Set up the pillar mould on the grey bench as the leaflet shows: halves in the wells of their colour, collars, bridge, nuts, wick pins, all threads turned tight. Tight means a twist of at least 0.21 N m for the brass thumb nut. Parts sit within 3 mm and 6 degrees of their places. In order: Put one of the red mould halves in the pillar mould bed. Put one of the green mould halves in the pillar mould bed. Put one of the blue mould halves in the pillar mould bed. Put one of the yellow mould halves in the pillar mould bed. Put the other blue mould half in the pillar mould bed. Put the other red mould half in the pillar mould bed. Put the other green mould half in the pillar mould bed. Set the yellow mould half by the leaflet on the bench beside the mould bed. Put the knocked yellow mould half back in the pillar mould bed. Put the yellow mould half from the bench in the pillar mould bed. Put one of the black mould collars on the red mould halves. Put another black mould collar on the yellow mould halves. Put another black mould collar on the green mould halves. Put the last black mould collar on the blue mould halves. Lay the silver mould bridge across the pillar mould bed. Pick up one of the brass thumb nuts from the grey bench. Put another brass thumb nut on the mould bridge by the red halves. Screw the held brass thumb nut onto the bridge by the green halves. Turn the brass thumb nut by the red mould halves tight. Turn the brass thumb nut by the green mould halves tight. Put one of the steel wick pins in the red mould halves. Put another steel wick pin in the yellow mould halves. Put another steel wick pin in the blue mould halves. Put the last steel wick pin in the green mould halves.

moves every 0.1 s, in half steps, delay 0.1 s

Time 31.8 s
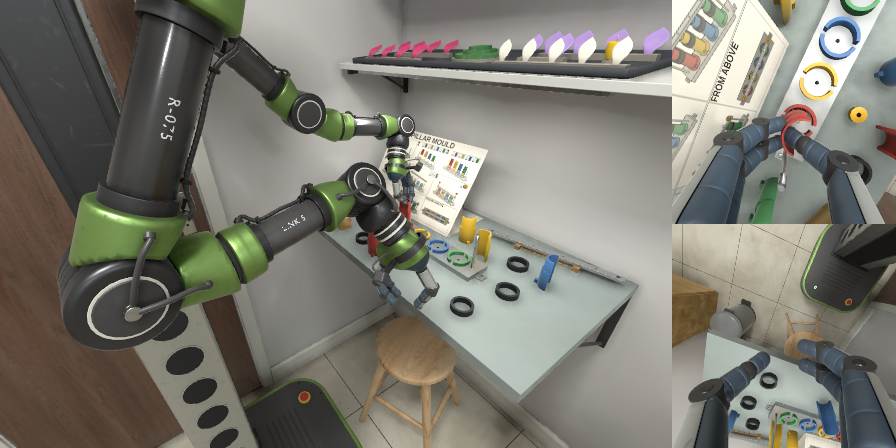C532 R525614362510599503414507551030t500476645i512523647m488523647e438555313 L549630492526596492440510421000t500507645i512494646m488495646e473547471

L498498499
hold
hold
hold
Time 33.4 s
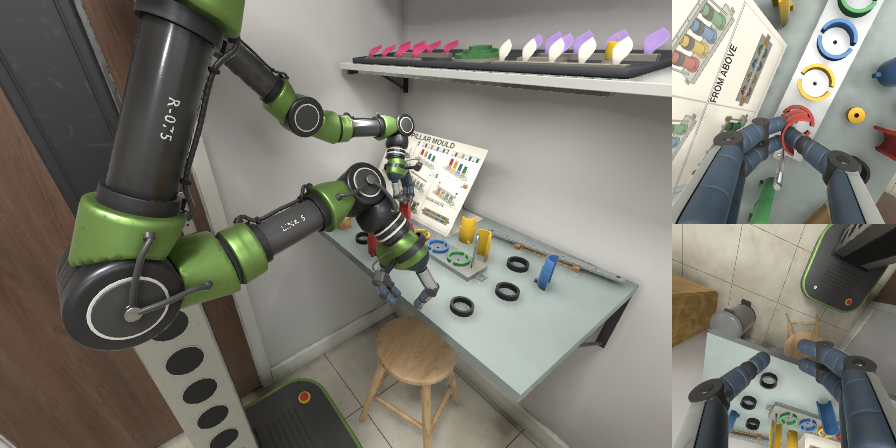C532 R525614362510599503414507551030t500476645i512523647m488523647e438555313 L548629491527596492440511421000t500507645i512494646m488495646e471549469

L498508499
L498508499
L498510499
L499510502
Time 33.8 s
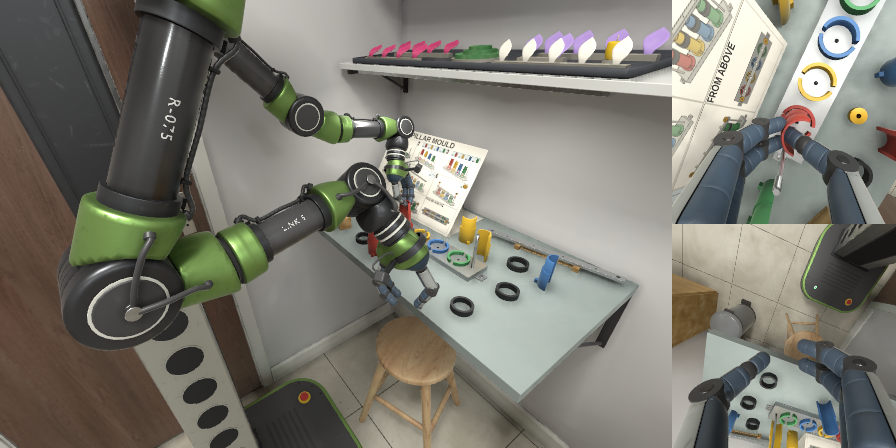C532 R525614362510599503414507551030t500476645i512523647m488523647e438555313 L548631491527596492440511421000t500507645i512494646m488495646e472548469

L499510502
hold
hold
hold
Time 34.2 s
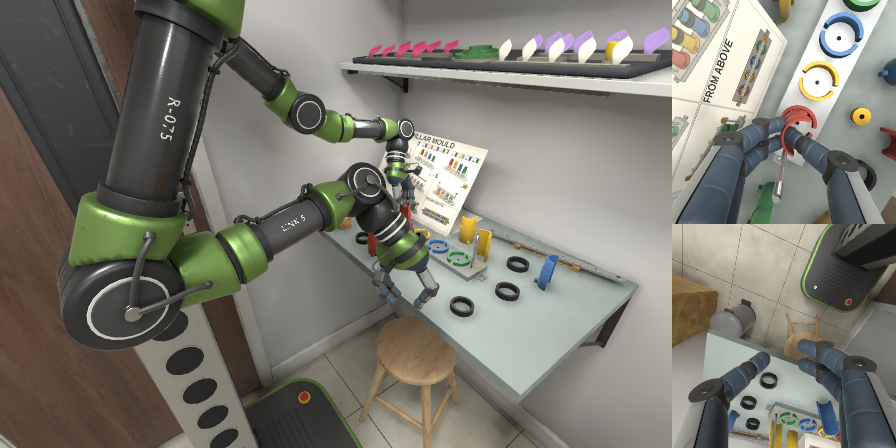C532 R525614362510599503414507551030t500476645i512523647m488523647e438555313 L549632491527596492440511421000t500507645i512494646m488495646e473547470

Lt500490496
Lt500495498i500505498m500504498
Lt500501500i500499500m500499500
Lt500502500i500498500m500498500
Lt500503500i500497500m500497500
Lt500504500i500497500m500496500
Lt500506500i500494500m500493500
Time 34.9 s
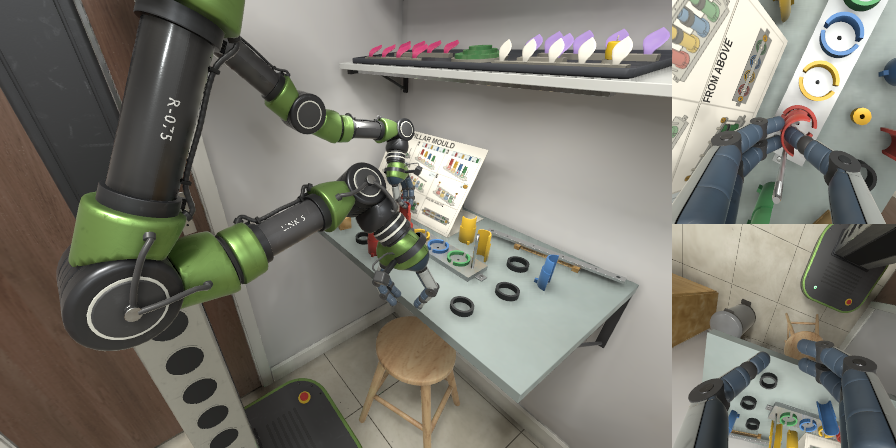C532 R525614362510599503414507551030t500476645i512523647m488523647e438555313 L549633491527596492440511421001t500509645i512491646m488492646e473547470

hold
hold
hold
hold
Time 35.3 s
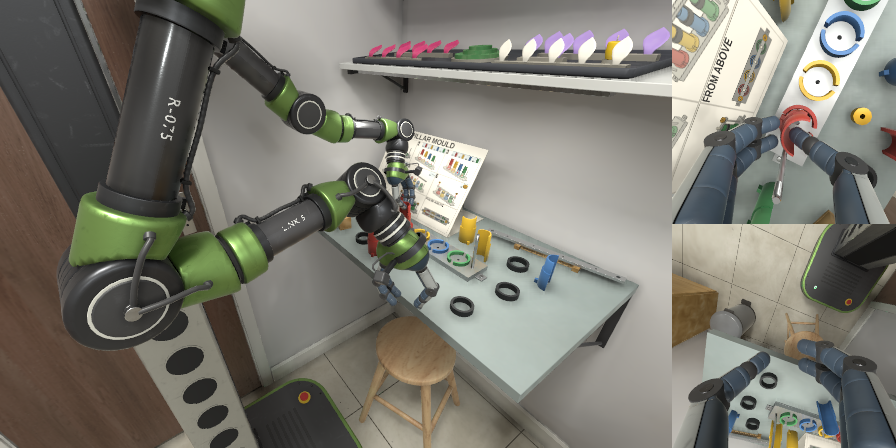C532 R525614362510599503414507551030t500476645i512523647m488523647e438555313 L549633491527596492440511421012t500515645i512486647m488486646e473547470

L498484499
L498462499t500501500i500499500m500499500
L497442514500496500500
L494432537500486500500
L484438570501474503500
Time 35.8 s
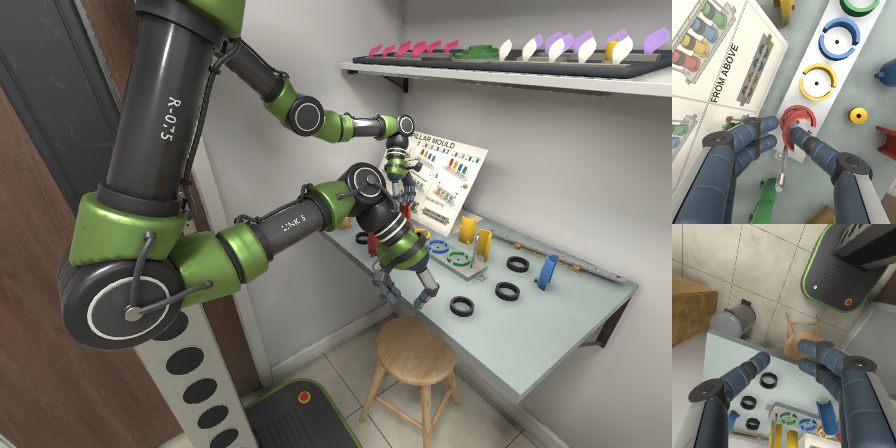C532 R525614362510599503414507551030t500476645i512523647m488523647e438555313 L549628491527596493440511421013t500515645i512485647m488485646e471549469

L467450602503460504500
L439474617505452507500
L411500614507450508500
L393520597506454510500
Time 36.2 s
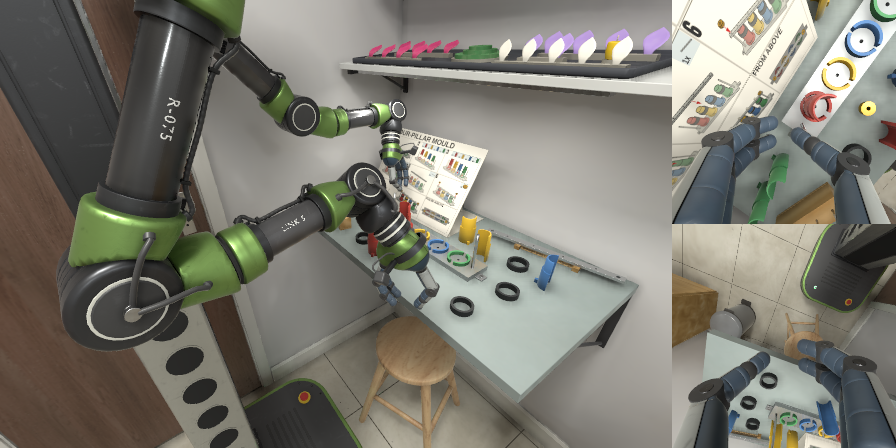C532 R525614362510599503414507551030t500476645i512523647m488523647e438555313 L545620505526597499455511411014t500516645i512485647m488485646e468550474

L387530579504462509500
L399528560502472510500
L419522543499484511500
L445514528499492511500
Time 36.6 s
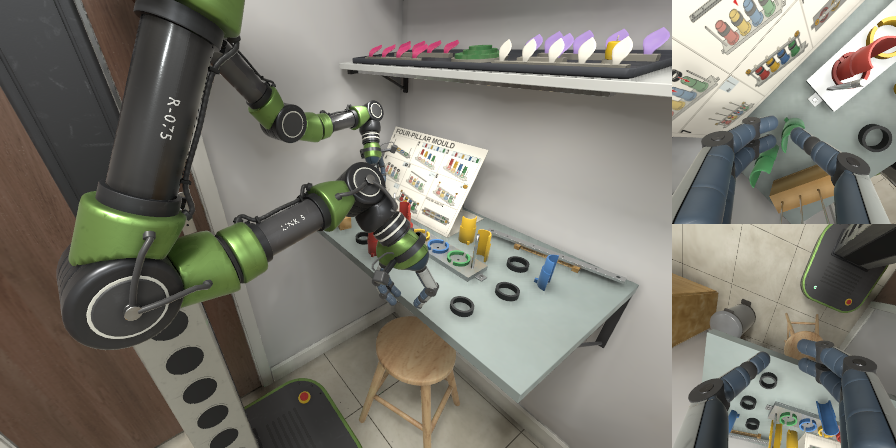C532 R524614362510599503414507551030t500476645i512523647m488523647e438555313 L528624520520598506476511404014t500516645i512485647m488485647e457555476

L469508516499496506500
hold
hold
hold
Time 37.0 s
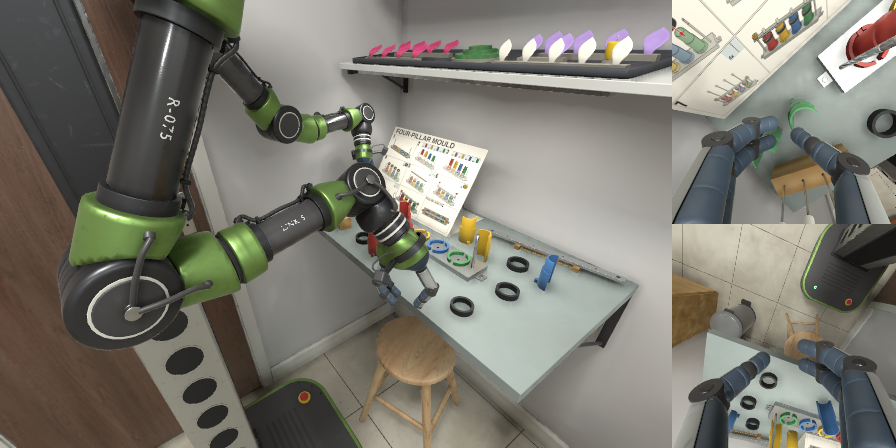C532 R525614362510599503414507551030t500476645i512523647m488523647e438555313 L521626524516599506479509403014t500516645i512485647m488485646e455555477

hold
hold
L499498497
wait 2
L507516490
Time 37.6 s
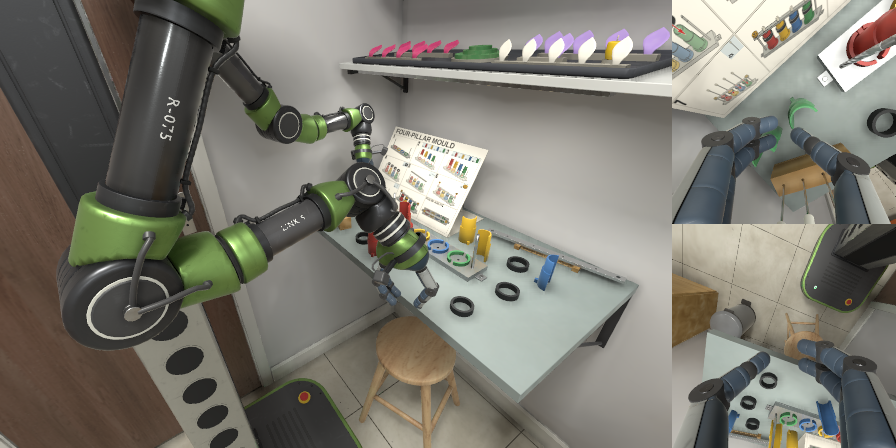C532 R525614362510599503414507551030t500476645i512523647m488523647e438555313 L521626523516599506479509403014t500516645i512485647m488485647e455555477

L513536484
L511552483
L506554489
L500540496
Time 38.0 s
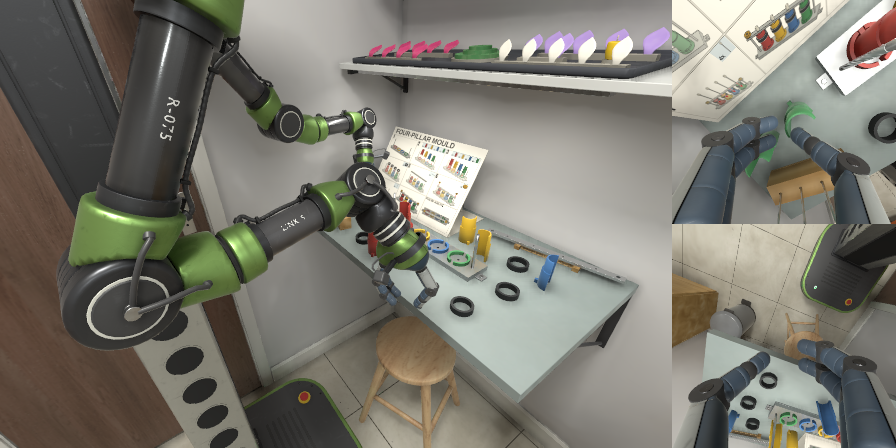C532 R525614362510599503414507551030t500476645i512523647m488523647e438555313 L523631522516599506479509403014t500516645i512485647m488485646e457554477

L499522497
L498508499500500500500
Lt500497500i500504500m500504500
L498498499t500496500i500505500m500505500
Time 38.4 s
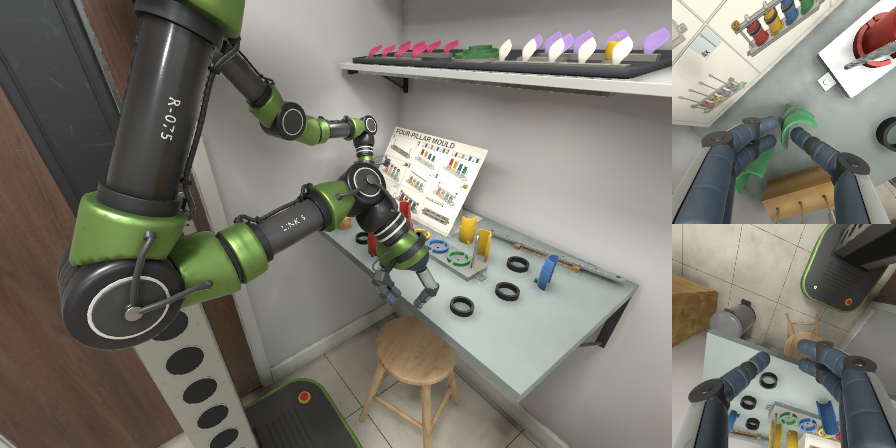C532 R525614362510599503414507551030t500476645i512523647m488523647e438555313 L523636521516599506479509403014t500516645i512485647m488485646e458553478

hold
Lt500496500i500505500m500505500
Lt500496500i500505500m500505500
Li500505500m500505500
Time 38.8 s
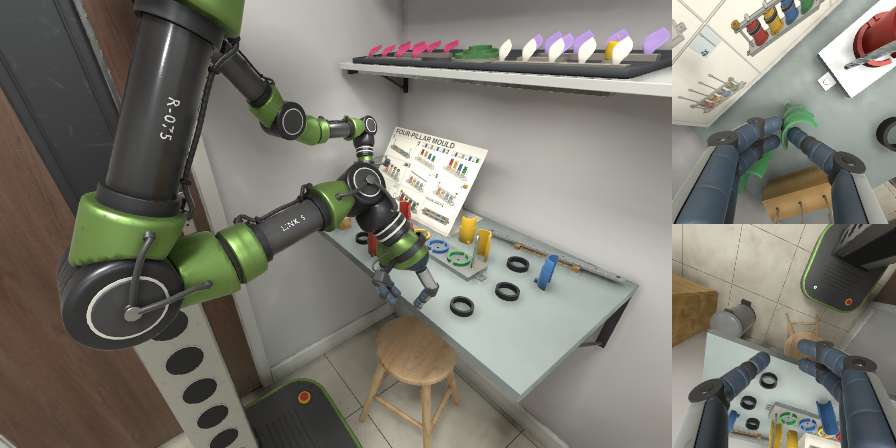C532 R525614362510599503414507551030t500476645i512523647m488523647e438555313 L523636521516599506479509403005t500512645i512490647m488490647e458553478

Lt500496501i500505500m500505500
Lt500496501
Lt500498499i500502499m500502499
Lt500494496i500506497m500505497
Lt500489493i500509495m500509495
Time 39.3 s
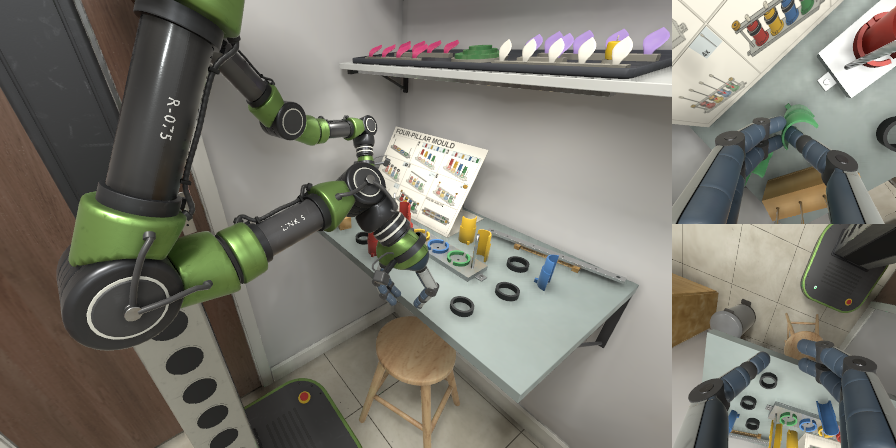C532 R525614362510599503414507551030t500476645i512523647m488523647e438555313 L523635521516599506479509403000t500508646i512494647m488494647e458553478

Li500509495m500509495
L498496499t500489495i500510496m500509496
L499484497i500509496
L499470497
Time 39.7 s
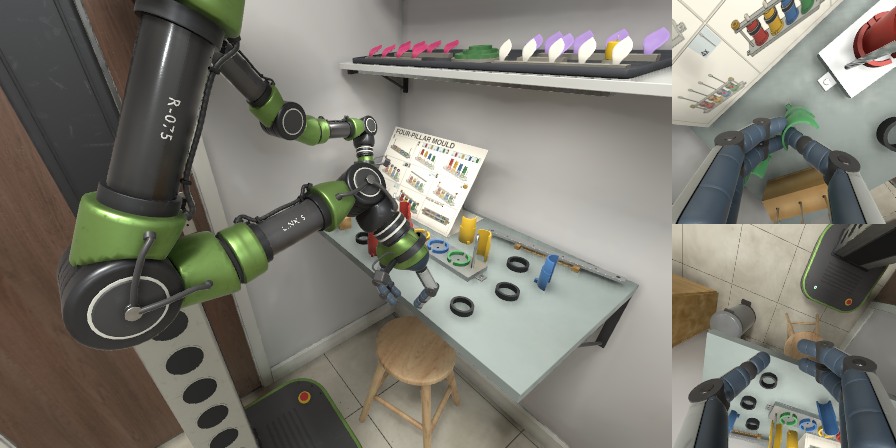C532 R525614362510599503414507551030t500476645i512523647m488523647e438555313 L523635521516599506479509403000t500507644i512495646m488495646e458553478

L499464497
L498464499
L496474498
hold
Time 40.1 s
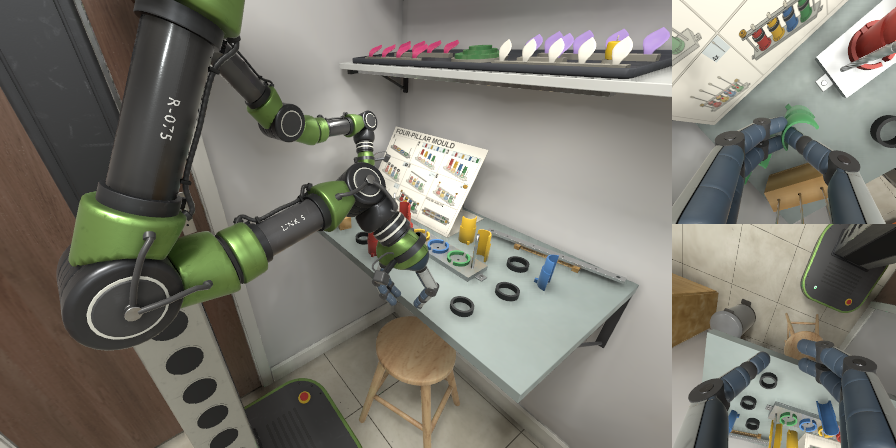C532 R525614362510599503414507551030t500476645i512523647m488523647e438555313 L523630521516599506479509403000t500507644i512495646m488495646e457554477

L498494499
hold
hold
hold
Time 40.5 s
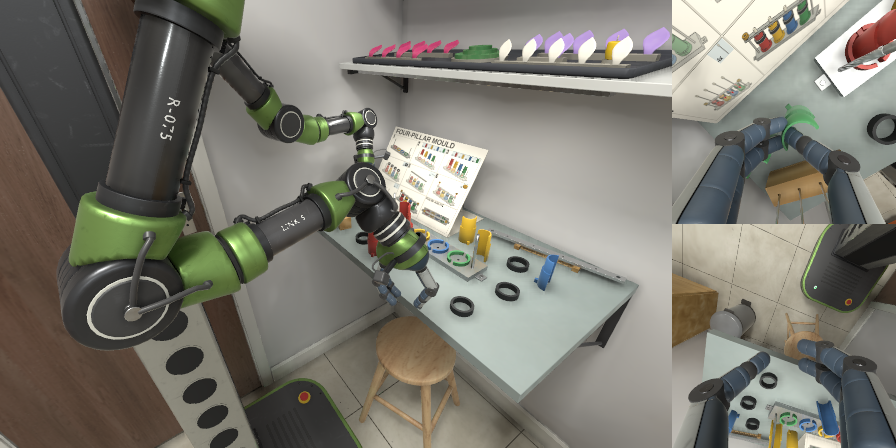C532 R525614362510599503414507551030t500476645i512523647m488523647e438555313 L523629521516599506479509403000t500507644i512495646m488495646e457554477

B501499500
B508495500
L499498497 B519487500
B528481500
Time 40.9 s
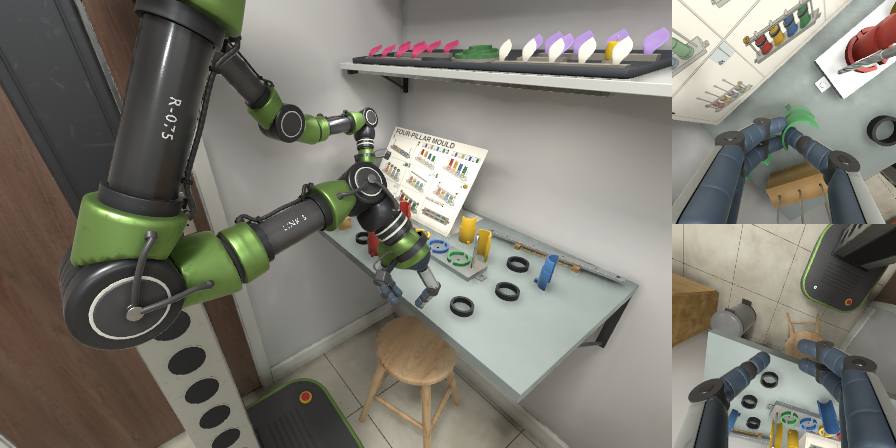C532 R527613362510599503414508551030t500476645i512523647m488523647e443555313 L526629521516598506479509403000t500507644i512495646m488495646e461554477

B529481500
B521486500
hold
hold
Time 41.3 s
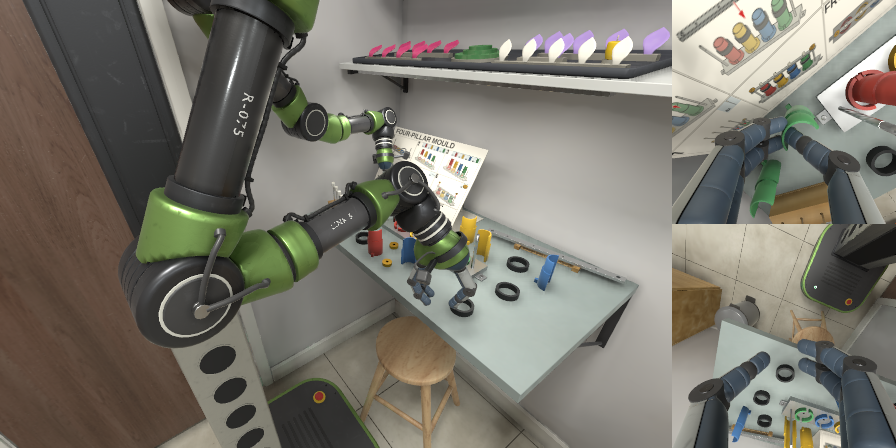C532 R542615362509600503414506551030t500476645i512523647m488523647e453555313 L540630521515599506479509403000t500507644i512495646m488495646e471554476

hold
hold
hold
hold
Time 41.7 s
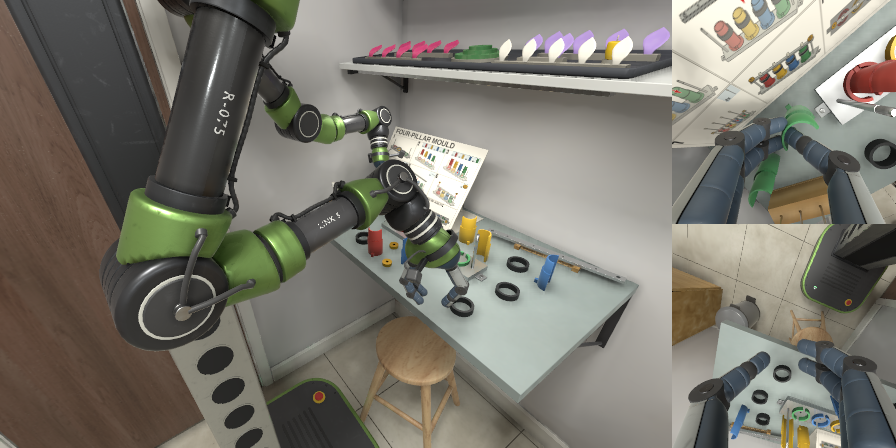C532 R537613361510599503414508551030t500476645i512523647m488523647e453555312 L535629521516598506479509403000t500507644i512495646m488495646e470555476

hold
hold
hold
hold
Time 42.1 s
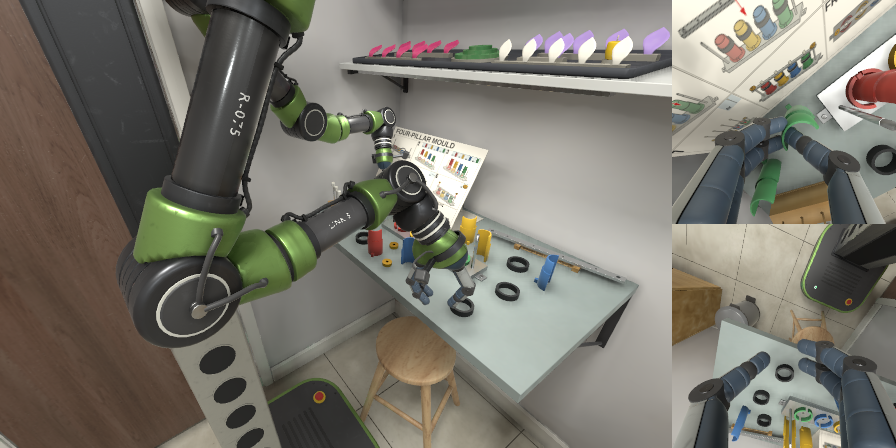C532 R540614362509600503414507551030t500476645i512523647m488523647e453555313 L538630521515599506479509403000t500507644i512495646m488495646e471555476

hold
hold
hold
L513482489503498499500
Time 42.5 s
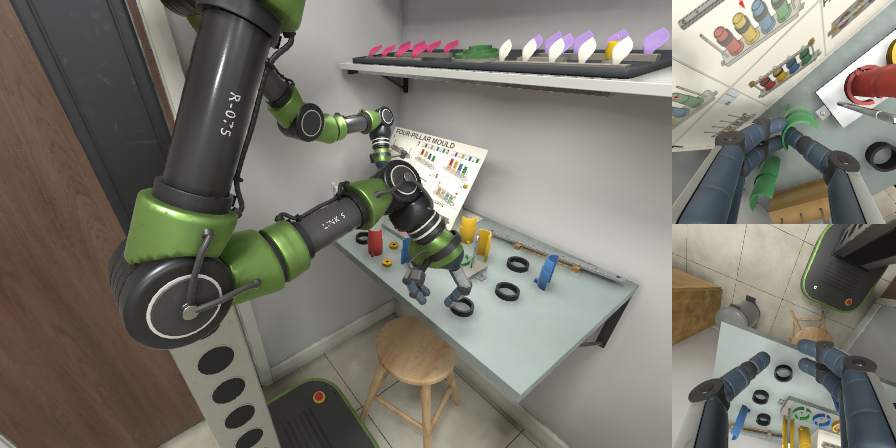C532 R539614362510599503414507551030t500476645i512523647m488523647e453555313 L537629521516599506479509403000t500507644i512495646m488495646e471554476

L526466473504496497500
L550460443505496494500
L572466418506496492500
L591476394506496492500
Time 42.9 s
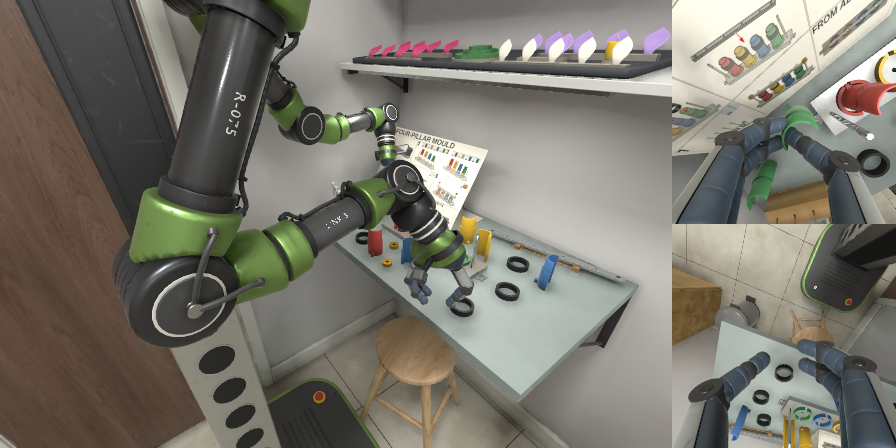C532 R539614362510599503414507551030t500476645i512523647m488523647e453555313 L544624514518598509481512403000t500507644i512495646m488495646e471556472

L599480380505498494500
L596486367
L586488357
L573488351497502501500
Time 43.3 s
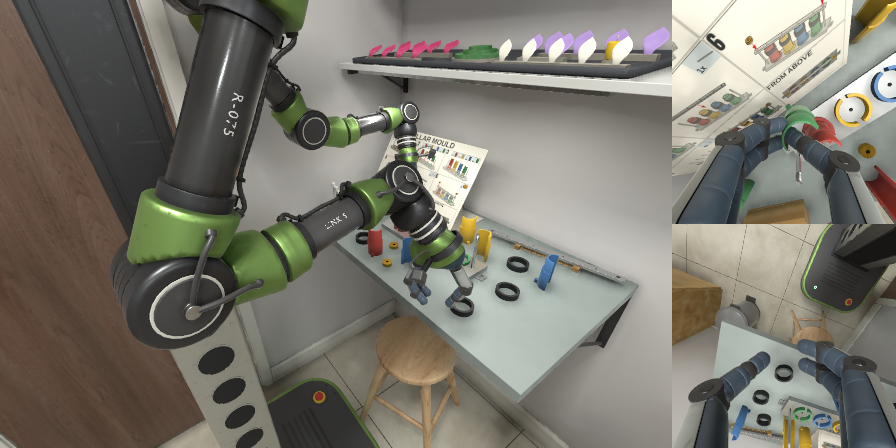C532 R539614362510599503414507551030t500476645i512523647m488523647e453555313 L560622494520597511482515403000t500507644i512495646m488495646e476557464

L564488346496502503500
L559490344495502504500
L556492342495502504500
L553496343494502503500
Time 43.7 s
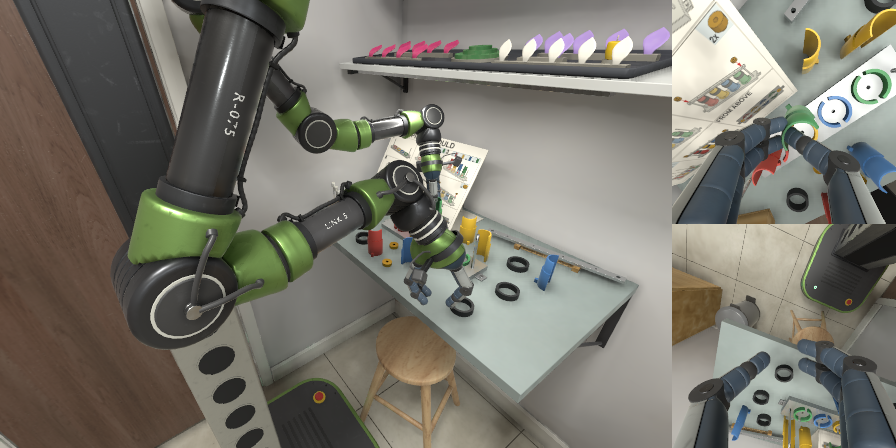C532 R539614362510599503414507551030t500476645i512523647m488523647e453555313 L569621473518598510481513403000t500507644i512495646m488495646e480556457

L548502347
L541512366
L532522391
L520532427
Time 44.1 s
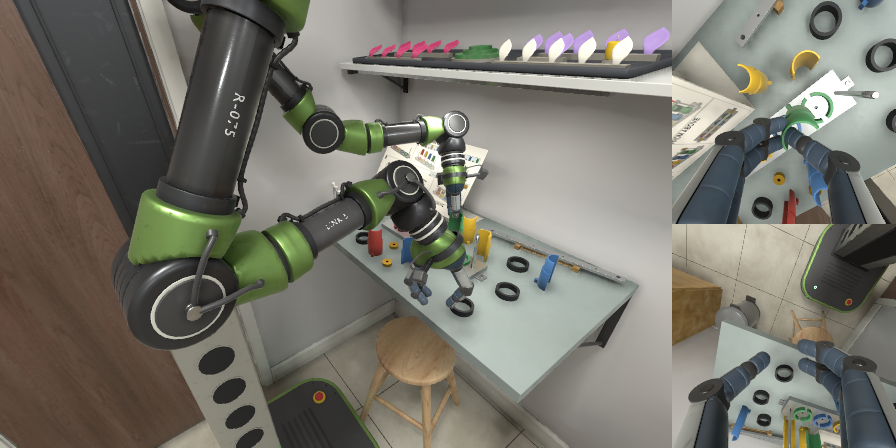C532 R539614362510599503414507551030t500476645i512523647m488523647e453555313 L577622450516598508480511403000t500507644i512495646m488495646e486554449

L510534460
L502524483498500499500
L498514495
L498504499
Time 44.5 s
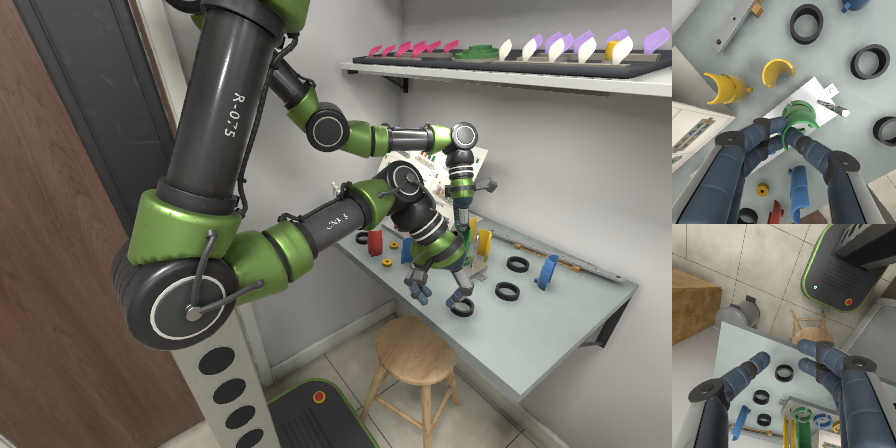C532 R539614362510599503414507551030t500476645i512523647m488523647e453555313 L579627442516598507480511402000t500507644i512495646m488495646e489552446

hold
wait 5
L496498503
hold
hold
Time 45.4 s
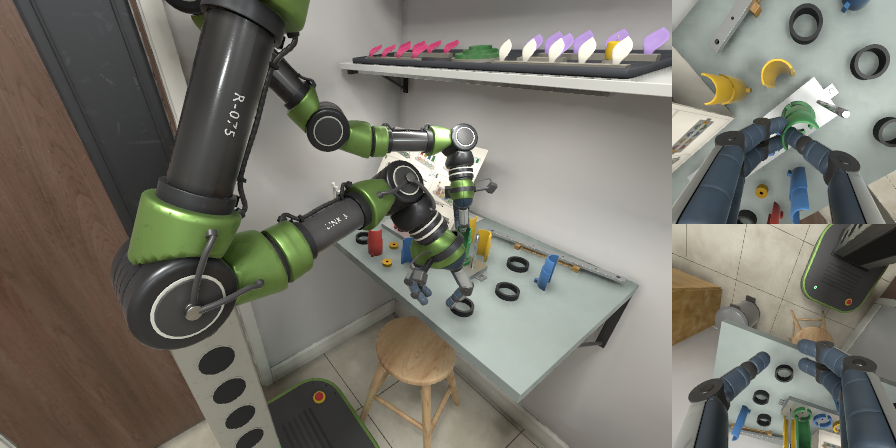C532 R539614362510599503414507551030t500476645i512523647m488523647e453555313 L579627442516598507480510402000t500507644i512495646m488495646e490552446

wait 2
L496500500
L493504501
L493506501
L494508499
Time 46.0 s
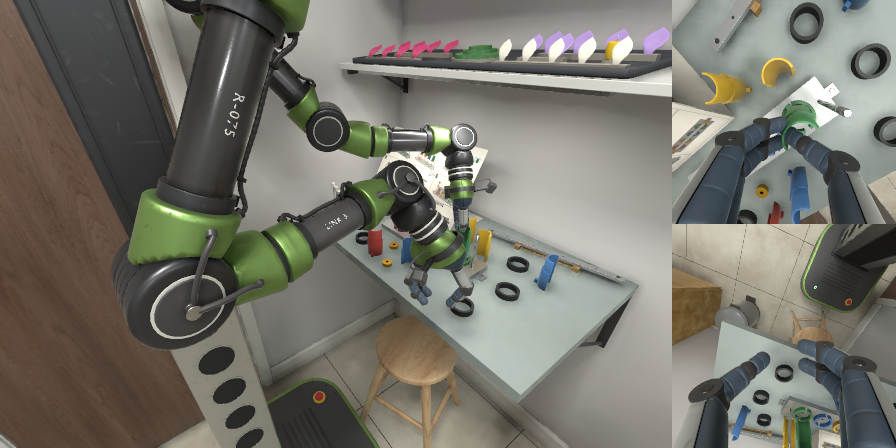C532 R539614362510599503414507551030t500476645i512523647m488523647e453555313 L579628443516598507480510402000t500507644i512495646m488495646e489552446

L496508500
L496508500
L497506501
L497506501
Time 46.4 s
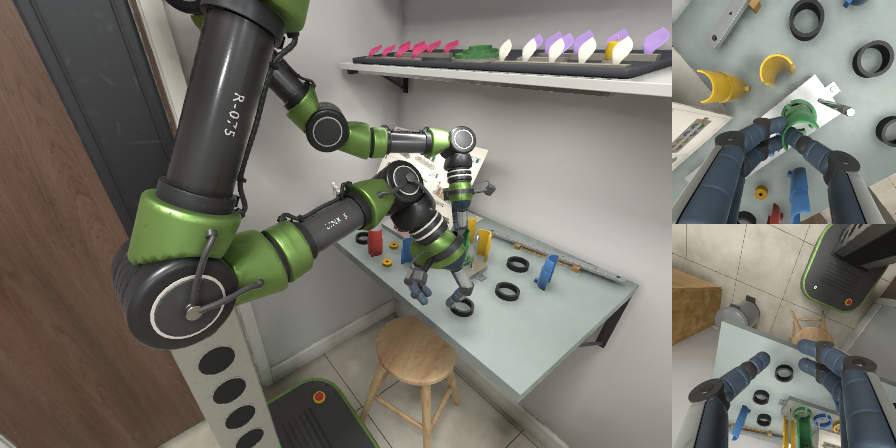C532 R539614362510599503414507551030t500476645i512523647m488523647e453555313 L578629443516598507480510402000t500507644i512495646m488495646e489552446

L497508501
L497512501
L500510500
L500510500
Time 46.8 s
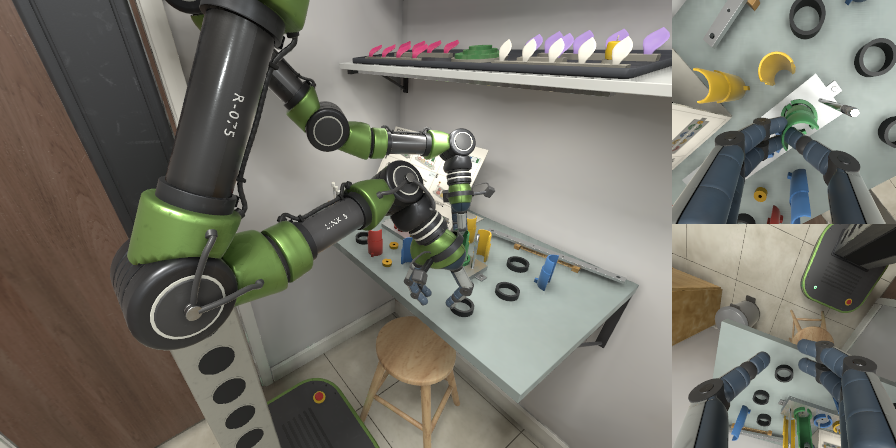C532 R539614362510599503414507551030t500476645i512523647m488523647e453555313 L578630443516598507480510402000t500507644i512495646m488495646e490552446

hold
hold
L497500501
hold
hold
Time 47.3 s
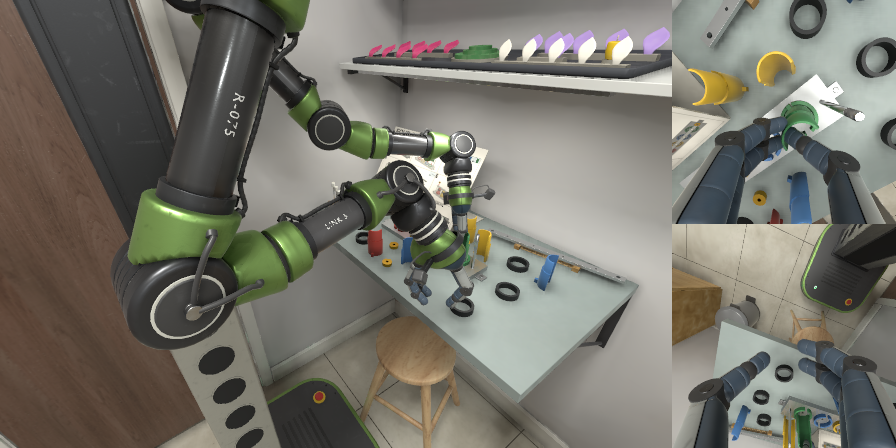C532 R539614362510599503414507551030t500476645i512523647m488523647e453555313 L579632443516598507480510402000t500507644i512495646m488495646e490551446

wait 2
Lt500495498i500505498m500505498
Lt500501500i500501500m500501500
Lt500502500i500498500m500498500
Lt500502500i500497500m500497500
Lt500503500i500496500m500496500
Lt500506500i500492500m500493500
hold
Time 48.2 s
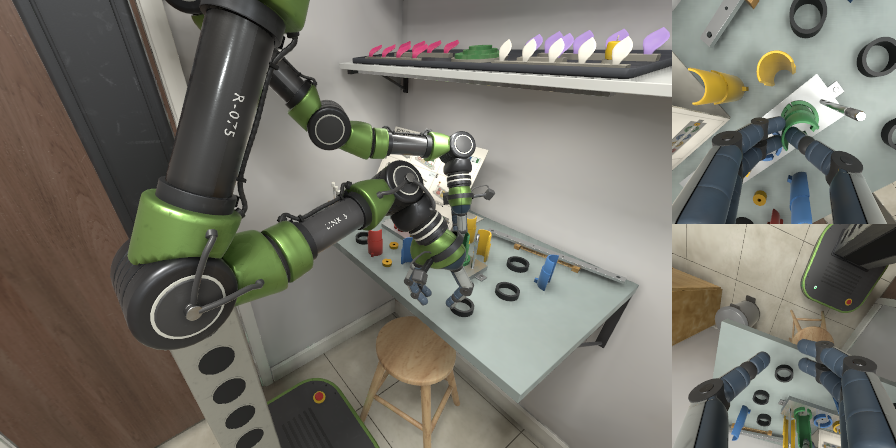C532 R539614362510599503414507551030t500476645i512523647m488523647e453555313 L579632443516598507480510402002t500511645i512492646m488491646e490551446

hold
hold
hold
L497486501t500500501
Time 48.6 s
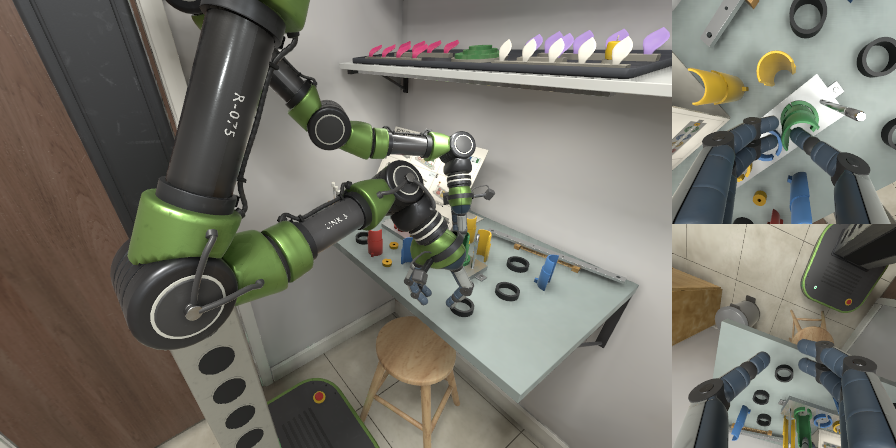C532 R539614362510599503414507551030t500476645i512523647m488523647e453555313 L579632443516598507480510402012t500515645i512486646m488486646e490551446

L497462501m500499500
L481446501498498499500t500501500
L451442504498492499500t500501500
L408458508497486501500
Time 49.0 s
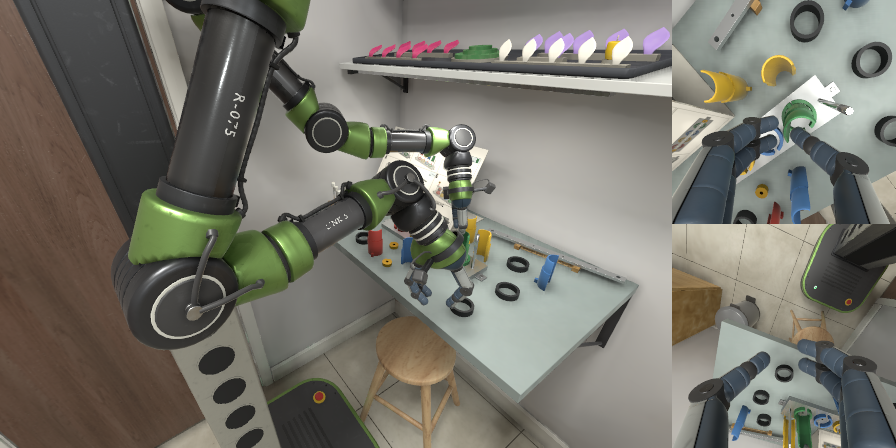C532 R540614362510599503414507551030t500476645i512523647m488523647e453555313 L577626443517598507482510402013t500516645i512486646m488486646e486554446

R496498500 L370476511498482504500
L350494512498480504500
L348506511499478502500
L364514510500480500500
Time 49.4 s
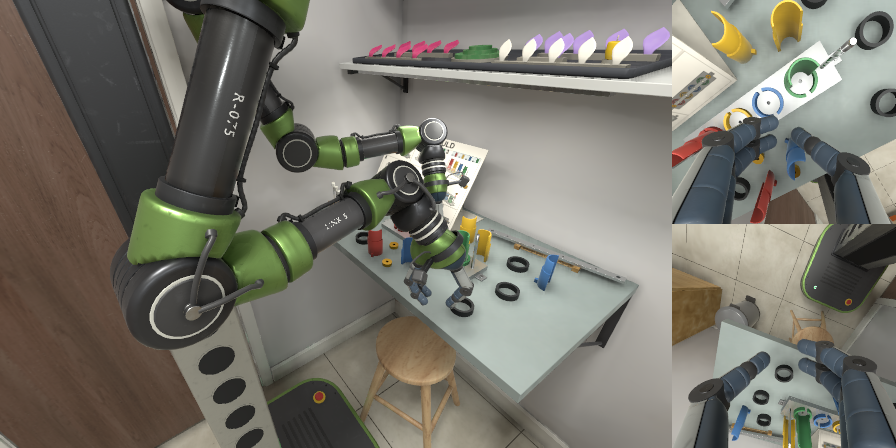C532 R539614362510599503414507551030t500476645i512523647m488523647e453555313 L556623445515599507492509401014t500516645i512486646m488485646e464566445

L390516508500484500500
L426514504500490500500
L458508503
hold
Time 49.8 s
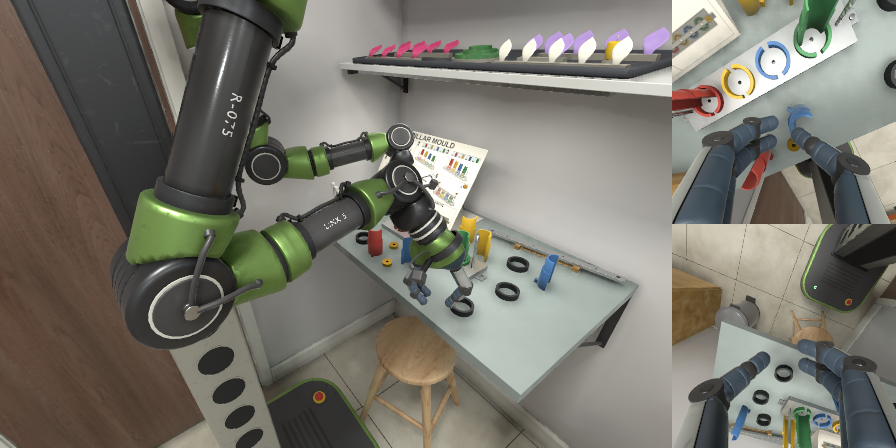C532 R539614362510599503414507551030t500476645i512523647m488523647e453555313 L542625446515599508499509400014t500516645i512486646m488485646e450569443

hold
hold
hold
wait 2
L502520492
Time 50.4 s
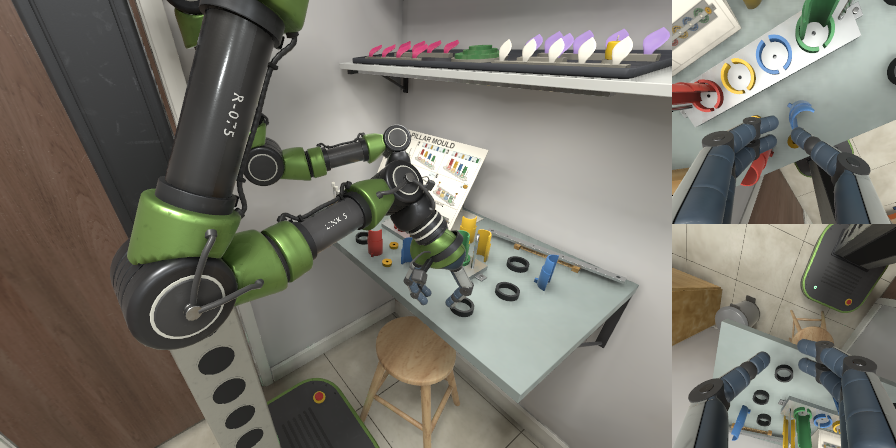C532 R539614362510599503414507551030t500476645i512523647m488523647e453555313 L541626446514599508499509400014t500516645i512486646m488485646e448569443

L507540486500498500500
L507554486
L505556491
L500540496
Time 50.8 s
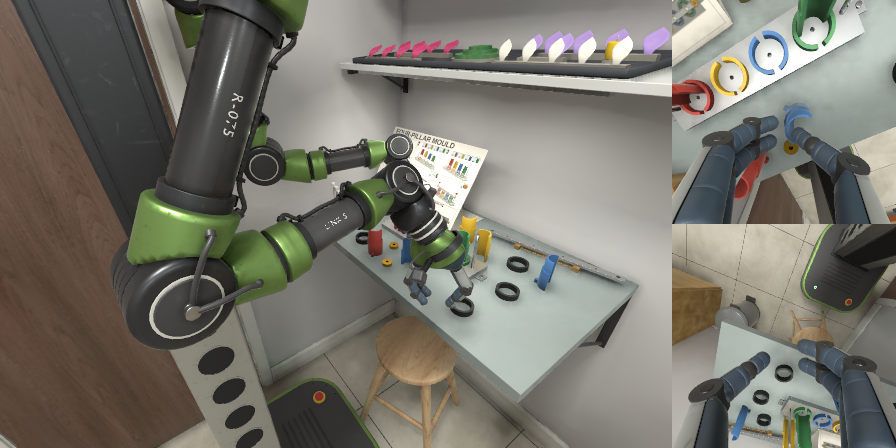C532 R539614362510599503414507551030t500476645i512523647m488523647e453555313 L542633444514599509500509400014t500516645i512486646m488485646e449569443

hold
L498508499
Lt500496500i500504500m500503500
Li500505500m500504500
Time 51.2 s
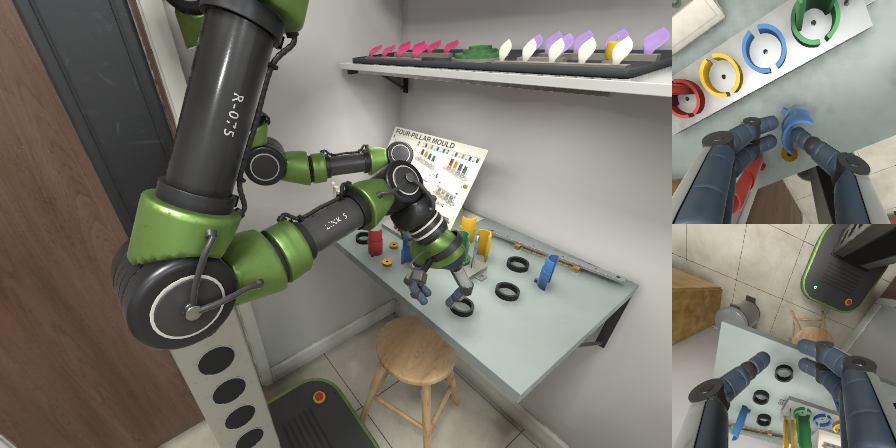C532 R539614362510599503414507551030t500476645i512523647m488523647e453555313 L542636444514599509500509400013t500516645i512486646m488486646e450569442

Lt500495500m500504500
Lt500495500i500505500m500504500
Lt500495500i500505500m500504500
Lt500495500i500505500m500504500
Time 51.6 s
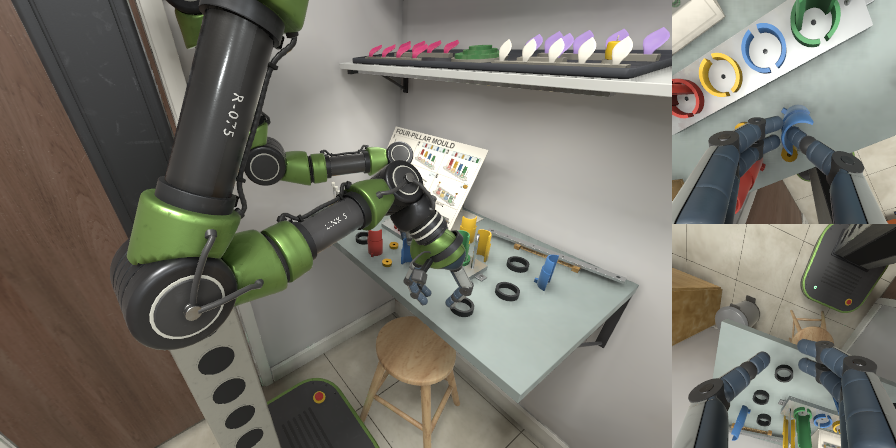C532 R539614362510599503414507551030t500476645i512523647m488523647e453555313 L542636444514599509500509400003t500511645i512491647m488490646e450569442

L498496499t500495500i500504500m500505500
L498484499t500499500i500501500m500502500
L498472499t500496498i500504498m500503499
L497464501t500491495i500508496m500506497
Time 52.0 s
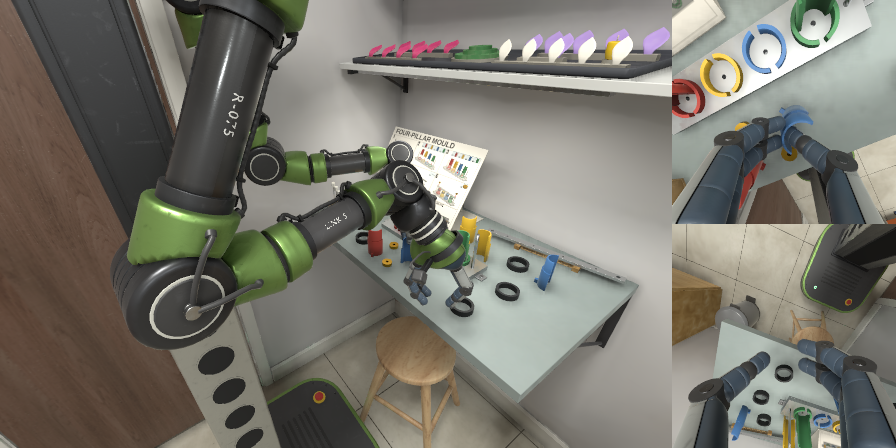C532 R539614362510599503414507551030t500476645i512523647m488523647e453555313 L542634444514599509500509400000t500508646i512493647m488493647e449569442

L497464501t500487493i500511495m500508496
L497474501i500510495
Li500511495m500508496
hold
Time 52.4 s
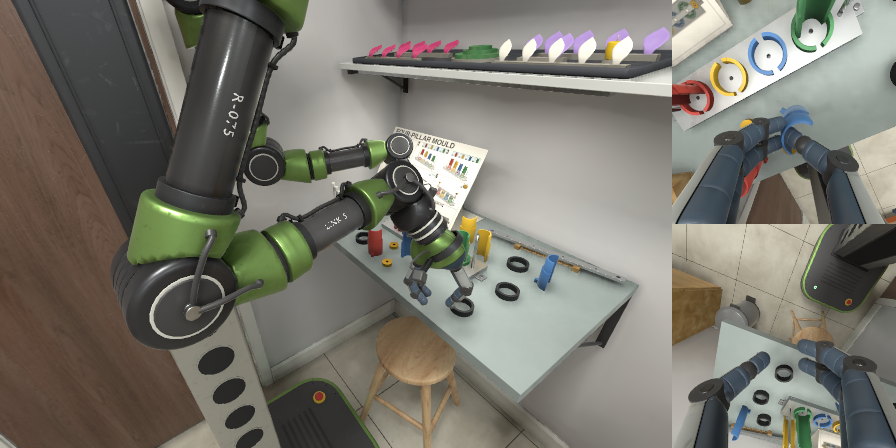C532 R539614362510599503414507551030t500476645i512523647m488523647e453555313 L542630444514599509500509400000t500506645i512494646m488494646e449569442

hold
hold
L509480505499506502500
L522464514499514502500
L552456530499530502500
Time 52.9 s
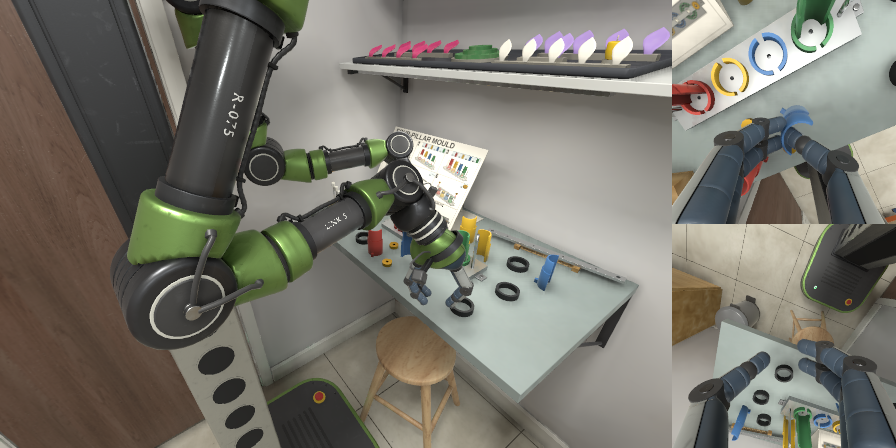C532 R539614362510599503414507551030t500476645i512523647m488523647e453555313 L543628444514599508498508400000t500506645i512494646m488494646e451569443

L581460544497546501500
L604470556497558501500
L614482562497564501500
L604496556498558499500
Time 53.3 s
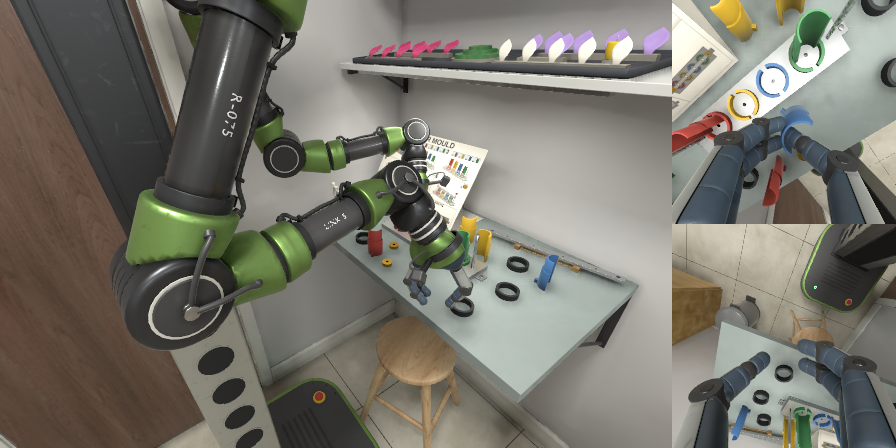C532 R539614361510599503414507551030t500476645i512523647m488523647e453555313 L553623450515599504478508403000t500506645i512494646m488494646e464565446

L584510546498548499500
L550522529500532500500
L524526515500518500500
L506520505
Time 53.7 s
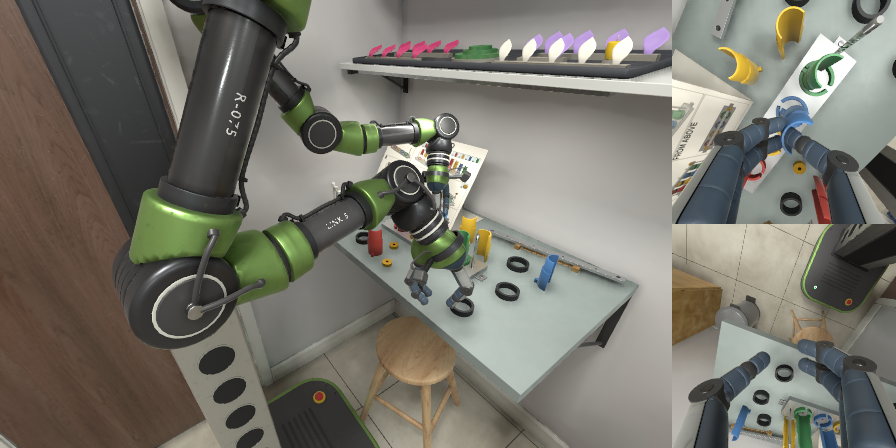C532 R540614362510599503414507551030t500476645i512523647m488523647e453555313 L569625458515599499451506413000t500506645i512494646m488494646e487553453

hold
L497504501
L499500502501500498500
hold
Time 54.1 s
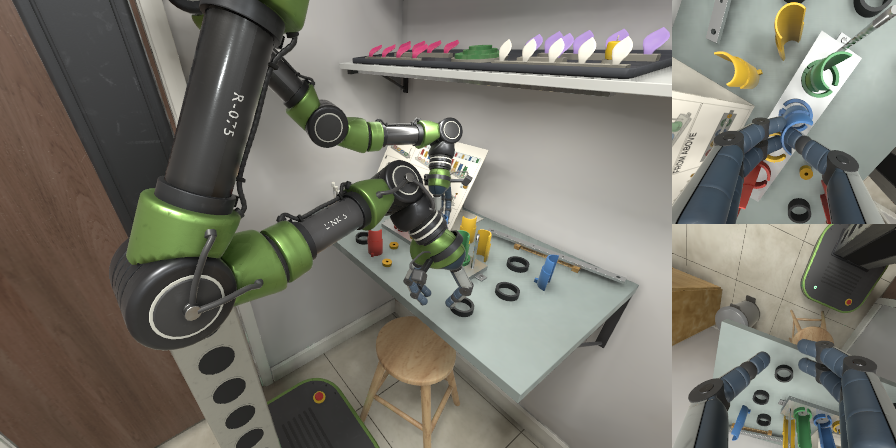C532 R539614361510599503414507551030t500476645i512523647m488523647e453555313 L569627458515599498449506414000t500506645i512494646m488494646e488552454

hold
hold
hold
L496500498
L498504499499500497500
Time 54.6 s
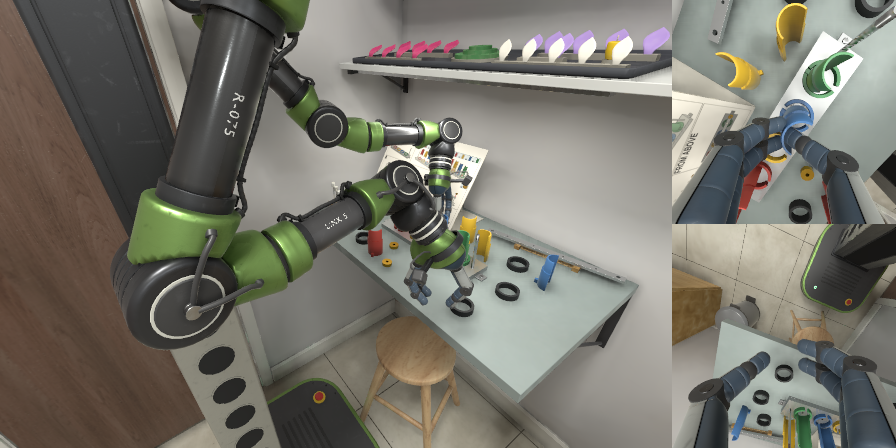C532 R539614362510599503414507551030t500476645i512523647m488523647e453555313 L570627458516599499449507414000t500506645i512494646m488494646e488552454

L498508499
L498510499
L498508499
L498508499
